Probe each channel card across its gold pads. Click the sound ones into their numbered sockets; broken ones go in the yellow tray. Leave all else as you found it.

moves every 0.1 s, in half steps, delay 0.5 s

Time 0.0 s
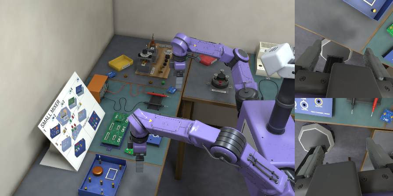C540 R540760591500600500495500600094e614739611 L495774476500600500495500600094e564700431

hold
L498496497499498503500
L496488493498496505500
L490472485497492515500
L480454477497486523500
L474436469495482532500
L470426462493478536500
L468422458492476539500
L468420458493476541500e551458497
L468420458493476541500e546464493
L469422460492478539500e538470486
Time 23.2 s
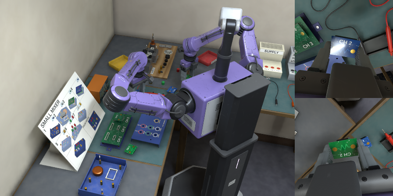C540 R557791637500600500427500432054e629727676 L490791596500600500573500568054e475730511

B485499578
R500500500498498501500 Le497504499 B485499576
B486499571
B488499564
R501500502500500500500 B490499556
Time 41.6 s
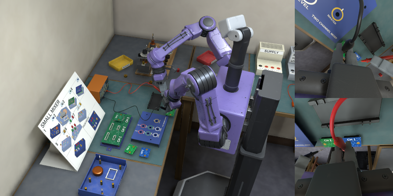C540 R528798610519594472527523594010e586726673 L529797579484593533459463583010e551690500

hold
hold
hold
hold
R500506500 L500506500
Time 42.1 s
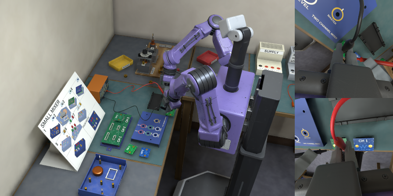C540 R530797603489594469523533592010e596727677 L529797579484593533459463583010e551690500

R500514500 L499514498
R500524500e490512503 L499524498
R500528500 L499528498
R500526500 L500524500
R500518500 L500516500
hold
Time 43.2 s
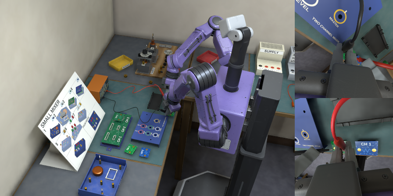C540 R530801602485594468522535591010e595729678 L529802579484593533459463583010e551690505

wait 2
R501488502 L501486502
R502474508 L502472508500498500500
R510468534 L510466534500492500500e502500499
R516472562 L521472562500484500500e509502536
R524484588 L530486586500480500500e521504571
R526496596 L532498594500480500500e532508587
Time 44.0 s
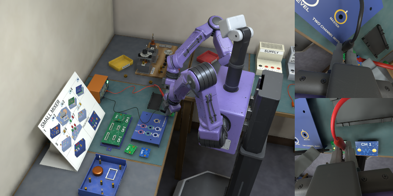C540 R530801602485594468522535591010e595729678 L529802579484593533459463583010e551690505

R521510580 L526512575500484500500e530510579
R515520551 L517522548e525510562
R507526526 L509526520e514508542
R501524511 L504524507503498501500e508506527
R499520503 L501518502e504504516
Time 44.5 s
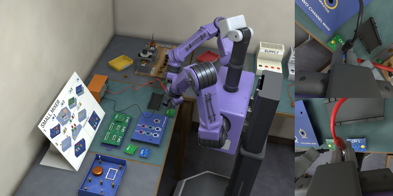C540 R533797612485593468522535591010e604732681 L532797589481593532452463579010e552690508

Le503502510
R500506500
L499502498
hold
hold
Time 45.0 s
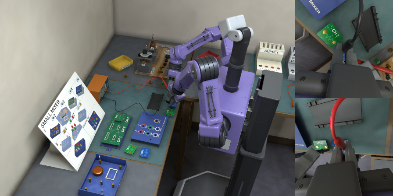C540 R535801620485594468522535591010e612740684 L534802597479593531447463576010e557692521

hold
hold
hold
hold
hold
R502492499 L500490500
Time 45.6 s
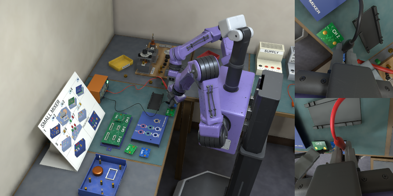C540 R535801621485594468522535591010e612740684 L534802597479592532447462576010e557692522

R501480497 L500478500
R498458497 L497454499
R496440489 L492438490500502500500
R487438468501500502500 L476438472502510499500
R477448442e454450480 L458452450502518499500e433500400
R462468411502500503500e424436467 L436472426503526498500e403518375
R451484388500502504500e401430454 L421488407506532499500e380542349
R445494373501502506500e389428440 L409498395506534499500e381564335
R444496366499502507500e387432428 L409502390506536499500e399584327
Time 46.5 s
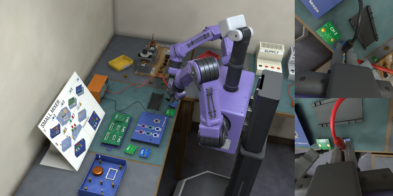C540 R534794619485594468522535591010e612736683 L533794596479593532449462577010e555690514

R446498365499502507500e388440418 L414504387506536499500e425600329
R446496365499502507500e394448408 L418504385504536500500e450614331
R446498365499502507500e399456401 L425504382504536500500
R446498365499502507500e404464393 L430504379504538500500e491644345
R444498366499502507500e413472388 L439504374505538497500e504668356
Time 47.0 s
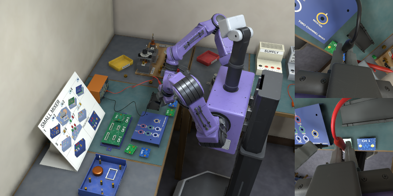C540 R527790601483594470522533592010e598725677 L520790580486591538463460584010e538695491

R444496366e420480384 L444504371505538497500e519678373
R444496366501502506500e427488381 L451504367505538497500e534676396
R444496366501502506500e435496378 L454502363505538497500e546656422
R445498368499502507500e441504377 L455502362503536498500
R447500372499502507500e450512381 L460502367503536498500
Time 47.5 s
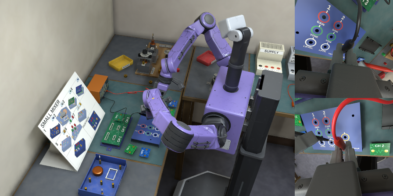C540 R515789572478593471522534592010e573713653 L504791554499589545488455589010e528725451

R453504387499502507500e459518393 L464508382503532496500
R459510406e467522408 L471514402503526496500
R470520434e475520434 L478524432501518497500
R479530459e482518455 L487532459500512500500
R489540481499500503500e486516476 L494540481
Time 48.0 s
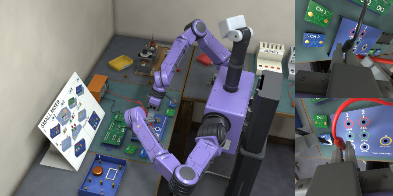C540 R504789545475593472522534592010e560712629 L495791527512587547509451587010e537756434

R494544494e490514485 L498544492e508508498
R497542499e491512491 L499542498
R500538500e492510493 L500536500
R501528502e495508496 L501524502
R501518502e496506497 L500516500
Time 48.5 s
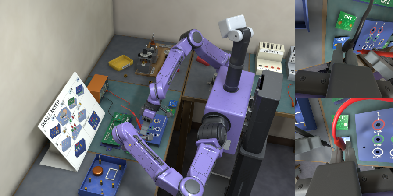C540 R499792531473592472522534591010e555716616 L491796514520586547520450584010e540764433

hold
hold
R500502500
hold
hold
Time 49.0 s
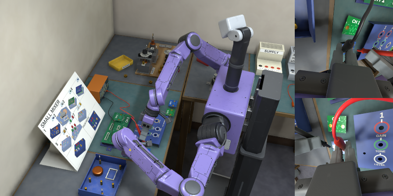C540 R498800531472592472522534591010e553718613 L491803513520586546520450584010e542766432

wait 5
R500488500 L498486501
R494474501 L491472505497502499500
R470468508 L465468515498510497500
R443470518 L437476526498518492500
R422484525e476538506 L412490535497524490500
R414498527e472546504 L402500538497526490500
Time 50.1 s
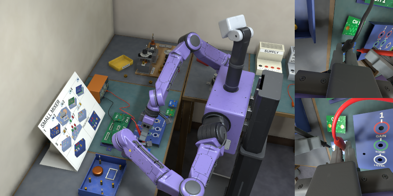C540 R498800531472592472522534591010e553719614 L491804513520586547520450584010e542766432

R431512520 L420512533499520494500
R457520513 L446522526501514497500
R480524504 L474526515
R494522501 L490524506500504500500
R498516501 L498518501
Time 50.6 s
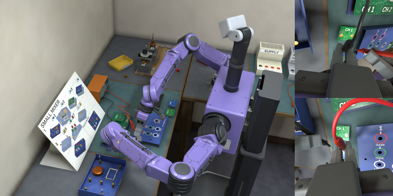C540 R488796534473592472522534591010e551723615 L479800517530586542527450583010e527745442

R501512502 L500512500
hold
hold
hold
hold
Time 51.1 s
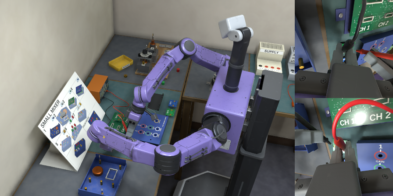C540 R482800535472592472522534591010e548727614 L472804521534585540532450581010e519740450

hold
hold
hold
hold
hold
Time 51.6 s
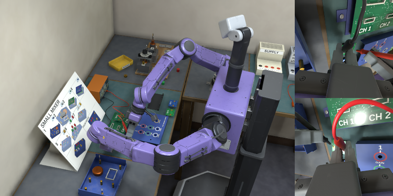C540 R482800535472592472522535591010e548727614 L472804521535585540531450581010e519741451

R500492500 L499496498
R500480500 L500488500
R501458502 L500472500
R506442510501500497500 L501458502
R518446536500498488500e509486536 L507448508497500499500
R531464563501496477500e505498559 L513450520495500496500
R544490595501494465500e504510580 L526460538489500492500
R554508614502494458500e506516588 L537472557483502486500
R561520626502492453500e509520591 L547484572478502485500
R564522631503492452500e512524587 L554492580476502481500
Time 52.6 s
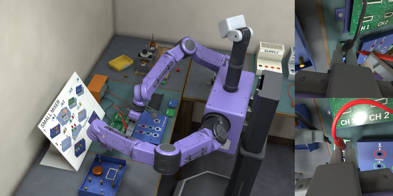C540 R483794536473592472522534591010e550724616 L472800521534585539532450581010e520739450

R564522631502492451500e513526582 L558496584473502481500
R564522631502492451500e514526575 L561498585473502481500e467466585
R564522631502492451500e517524568 L559498586473502481500
R565520633502492451500e518524561 L559498586473502481500
R565520633502492451500e519524556 L559498586475502480500
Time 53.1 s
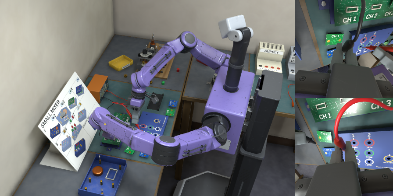C540 R492793555496596473526527593010e551727633 L478793530541586531529456585010e516731459

R565518633502492451500e518524549 L559496586473502481500
R564518631502490451500e517522543 L560496588474502482500
R562516632502490451500e516520537 L559496586474500482500
R562514632502492451500e513518532 L559496586473500481500
R561516631503492452500e512516525 L559496586475500480500
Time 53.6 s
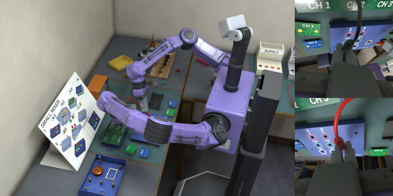C540 R503797579526593474528518594010e554731644 L488793545551584515526468591010e511726474

R555520620503492457500e506518519 L560496588475502480500
R548528604502492462500 L558496587476502481500
R533538571502494474500 L554496580477502483500
R518546540 L548496570478502485500
R506542515 L536496553484500488500
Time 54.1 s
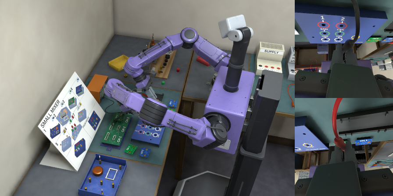C540 R516800608559578478527507596010e558735655 L501792565564577498523484596010e507723500

R502532503 L525496537488500491500
R500518500 L513498520
hold
hold
hold
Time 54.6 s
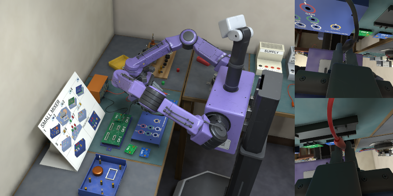C540 R523807625574565482524501597010e557740657 L512791581573567485523497597010e508727520

hold
R502500499500500500525
hold
hold
R500500500
